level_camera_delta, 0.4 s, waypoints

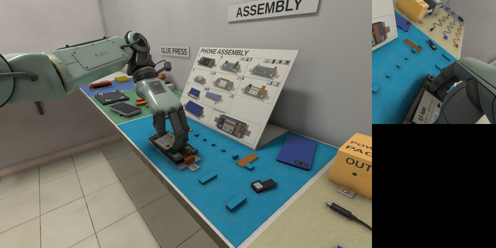R -55 257 466, 0 100 0, 59 0 -81, 72, tips 20 8 149, 30 99 150, 8 99 149, -13 49 73. Camera 301, -2 43 90, 100 4 0

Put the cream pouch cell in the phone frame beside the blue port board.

R500502499500500500524t500493500i500516499m501518500r500499506
